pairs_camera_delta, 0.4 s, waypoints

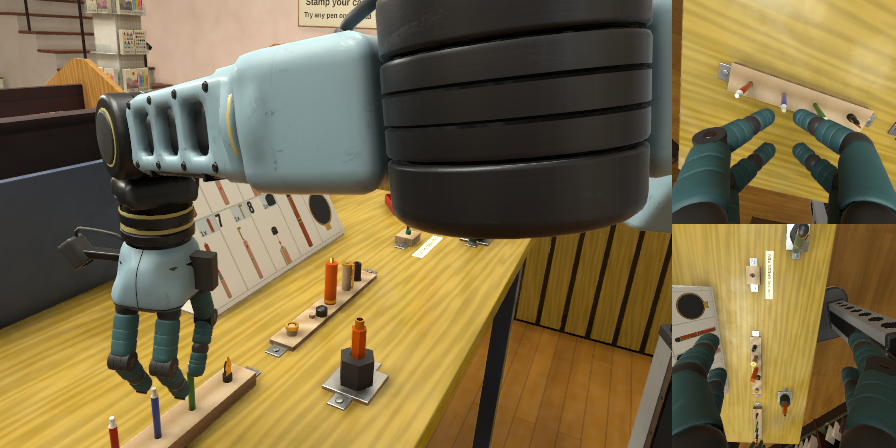R 207 -233 873, -4 94 34, 91 18 -38, 112, tips 19 -66 131, 19 66 131, -19 66 131, -19 -66 131. L -155 137 488, -4 94 34, 18 -33 93, 15, tips 19 16 131, 19 -16 131, -19 -16 131, -19 16 131. Base. Camera 397, 4 -94 -34

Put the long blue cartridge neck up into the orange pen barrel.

R: position x=+0 y=+0 z=+0 thumb thumb_x=+0 thumb_y=+0 thumb_z=+0 index index_x=+0 index_y=+0 index_z=+0 middle middle_x=+0 middle_y=+0 middle_z=+0 | L: position x=-1 y=+4 z=+1 rotation rx=+0.0 ry=-0.6 rz=+0.0 grip=-1 thumb thumb_x=+0 thumb_y=+0 thumb_z=+0 index index_x=+0 index_y=+0 index_z=+0 middle middle_x=+0 middle_y=+0 middle_z=+0 ring ring_x=+0 ring_y=+0 ring_z=+0 | base forward=+0 left=+0 turn_left=+0.0
